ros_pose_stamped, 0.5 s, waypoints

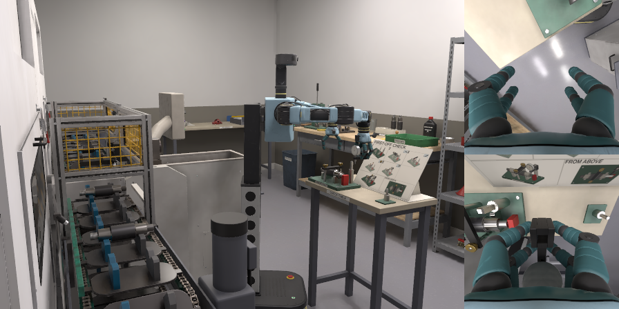R 508 -26 159, 2 1 -100, 46 -89 0, 23, tips 19 -19 129, 19 20 130, -19 13 131, -19 -12 130. L 406 367 147, 0 0 -100, -100 4 0, 81, tips 18 49 131, 19 -48 131, -19 -48 131, -19 48 131. Base. Camera -54 -2251 568, -7 98 -18, 100 7 -1
right_pose: {position: {x: 0.5078, y: -0.0257, z: 0.1594}, orientation: {x: -0.971, y: -0.239, z: -0.008, w: 0.001}}
right_gripper: {position: 0.0229}
right_thumb: {thumb_x: 0.0186, thumb_y: -0.0188, thumb_z: 0.1295}
right_index: {index_x: 0.0186, index_y: 0.0202, index_z: 0.1305}
right_middle: {middle_x: -0.0186, middle_y: 0.0128, middle_z: 0.1305}
right_ring: {ring_x: -0.0186, ring_y: -0.0124, ring_z: 0.1303}
left_pose: {position: {x: 0.4058, y: 0.3667, z: 0.1471}, orientation: {x: -0.692, y: 0.722, z: 0.000, w: 0.000}}
left_gripper: {position: 0.0805}
left_thumb: {thumb_x: 0.0183, thumb_y: 0.0485, thumb_z: 0.1310}
left_index: {index_x: 0.0186, index_y: -0.0482, index_z: 0.1310}
left_middle: {middle_x: -0.0186, middle_y: -0.0483, middle_z: 0.1311}
left_ring: {ring_x: -0.0186, ring_y: 0.0484, ring_z: 0.1310}
base: {forward: 0.0000, left: 0.0000, turn_left: 0.000}

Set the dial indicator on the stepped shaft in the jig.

right_pose: {position: {x: 0.4660, y: 0.0856, z: 0.1717}, orientation: {x: -0.971, y: -0.239, z: -0.004, w: 0.001}}
right_gripper: {position: 0.0080}
right_thumb: {thumb_x: 0.0185, thumb_y: 0.0084, thumb_z: 0.1156}
right_index: {index_x: 0.0186, index_y: -0.0208, index_z: 0.1047}
right_middle: {middle_x: -0.0186, middle_y: -0.0266, middle_z: 0.1013}
right_ring: {ring_x: -0.0186, ring_y: 0.0263, ring_z: 0.1010}
left_pose: {position: {x: 0.4055, y: 0.3670, z: 0.1471}, orientation: {x: -0.692, y: 0.722, z: -0.001, w: 0.000}}
left_gripper: {position: 0.0808}
left_thumb: {thumb_x: 0.0184, thumb_y: 0.0484, thumb_z: 0.1306}
left_index: {index_x: 0.0186, index_y: -0.0482, index_z: 0.1308}
left_middle: {middle_x: -0.0186, middle_y: -0.0487, middle_z: 0.1311}
left_ring: {ring_x: -0.0186, ring_y: 0.0488, ring_z: 0.1310}
base: {forward: 0.0000, left: 0.0001, turn_left: 0.000}
